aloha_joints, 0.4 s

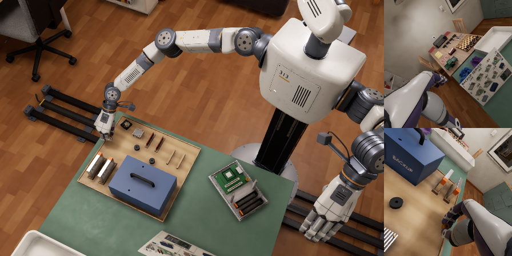R joints 34 65 -60 50 125 -33 -61, 518 -598 45, 0 0 -100, 97 24 0, 7, tips 16 36 124, 24 58 125, 6 57 125, -9 40 59, -21 40 53. L joints 109 54 -66 104 82 -102 47, 522 259 602, 0 0 -100, -100 0 0, 96, tips 15 12 123, 21 -106 124, 4 -106 125, -13 -107 122, -28 -104 102. Torso joints 782. Base. Camera 954 171 1487, -42 -30 -86, -62 79 3
[1.901, 0.941, -1.148, 1.808, 1.428, -1.772, 0.814, 1.00, 0.015, 0.012, 0.123, 0.021, -0.106, 0.124, 0.004, -0.106, 0.125, -0.013, -0.107, 0.122, -0.028, -0.104, 0.102, 0.592, 1.129, -1.047, 0.879, 2.190, -0.571, -1.072, 0.07, 0.016, 0.036, 0.124, 0.024, 0.058, 0.125, 0.006, 0.057, 0.125, -0.009, 0.040, 0.059, -0.021, 0.040, 0.053, 0.782, 0.000, 0.000, 0.000]

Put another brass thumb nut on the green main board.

[1.900, 0.942, -1.148, 1.809, 1.427, -1.771, 0.814, 1.00, 0.015, 0.012, 0.123, 0.021, -0.106, 0.124, 0.004, -0.106, 0.125, -0.013, -0.107, 0.122, -0.028, -0.104, 0.102, 0.565, 1.176, -1.027, 1.014, 2.197, -0.644, -1.200, 0.00, 0.016, 0.046, 0.121, 0.023, 0.053, 0.124, 0.006, 0.051, 0.122, -0.010, 0.042, 0.056, -0.021, 0.041, 0.051, 0.783, 0.000, 0.000, 0.000]
